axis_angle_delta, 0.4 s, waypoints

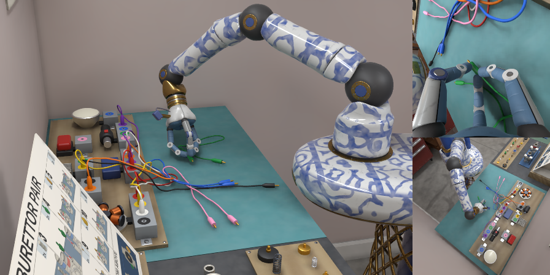R 512 -124 838, -25 62 -74, 28 -69 -67, 14, tips 0 -28 147, 8 -2 140, -8 -3 140. Base. Camera 407 1186 1476, 4 -91 -41, -100 -4 1

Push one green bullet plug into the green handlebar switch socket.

position: 4.3 -2.0 7.3; rotation: -0.26 -0.92 0.30 29.8; gripper: 1.0; thumb: 0.0 0.0 0.0; index: -1.2 0.0 -0.6; middle: 1.4 0.0 -0.8
base: 0.0 0.0 0.0
